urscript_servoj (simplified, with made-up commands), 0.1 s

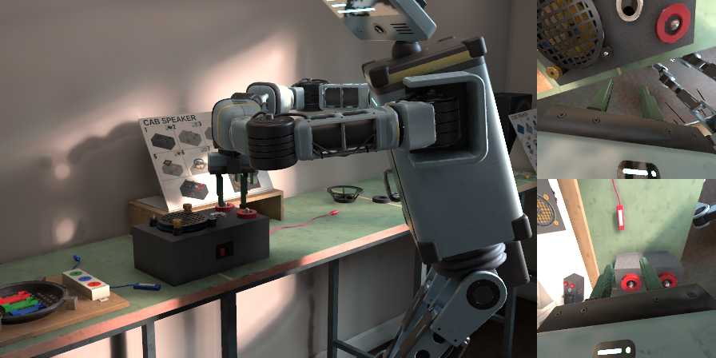R joints 103 42 -88 104 -93 90 3, 478 -192 188, 1 0 -100, -85 53 0, 45. L joints 101 20 -85 92 -96 93 -1, 481 57 186, 0 0 -100, -96 -29 0, 45. Torso joints 474. Base. Camera 254 1559 576, 9 -97 -22, -100 -9 0
right: servoj([1.8055, 0.7289, -1.5356, 1.8069, -1.6254, 1.5646, 0.0610])
right: rq_move(151)
left: servoj([1.7589, 0.3485, -1.4776, 1.6138, -1.6769, 1.6290, -0.0188])
left: rq_move(151)
set_torso([0.474])
set_base([0.000, 0.000, 0.0000])

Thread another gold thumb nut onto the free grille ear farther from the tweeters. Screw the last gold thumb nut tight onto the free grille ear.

right: servoj([1.8050, 0.7334, -1.5351, 1.8098, -1.6254, 1.5633, 0.0606])
left: servoj([1.7595, 0.3455, -1.4781, 1.6143, -1.6772, 1.6302, -0.0159])
set_base([0.002, -0.016, -0.0649])
